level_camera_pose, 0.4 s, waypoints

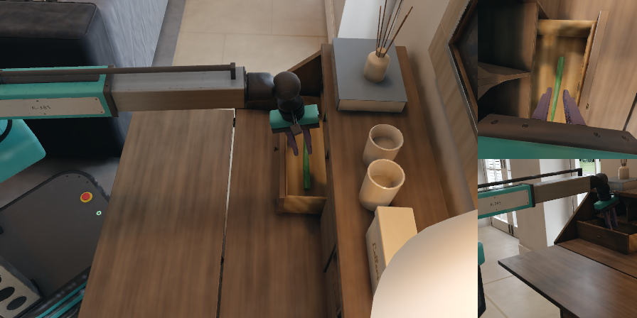R 184 1027 769, 26 96 -2, -96 27 6, 29. Camera 1125, 0 81 58, 100 1 0
R546757442526596498404527506029

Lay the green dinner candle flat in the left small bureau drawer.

R537735443526597498404526506042
